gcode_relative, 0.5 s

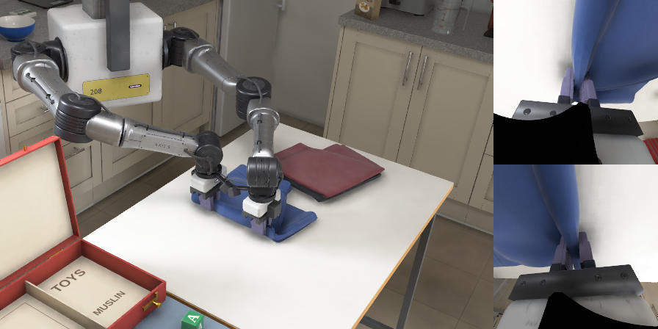R 543 93 21, -5 12 -99, 41 -90 -13, 14. L 696 163 23, -5 12 -99, -41 90 13, 11. Base. Camera 1804 -606 969, -73 47 -50, 50 86 8

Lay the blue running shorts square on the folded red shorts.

T1 G91 G1 X-1.2 Y2.0 Z28.9 A0.3 B0.4 C0.0 S7.6
T2 G91 G1 X-1.3 Y1.5 Z28.8 A0.5 B-0.1 C0.1 S5.0
